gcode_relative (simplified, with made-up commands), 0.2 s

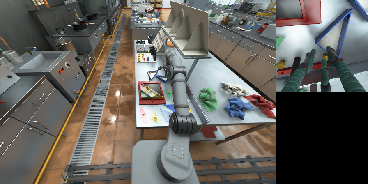R 761 -173 888, 18 -23 -96, 77 63 0, 36. Base. Camera 19 166 1511, 66 -2 -75, -3 -100 0

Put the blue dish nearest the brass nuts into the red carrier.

G4 P0
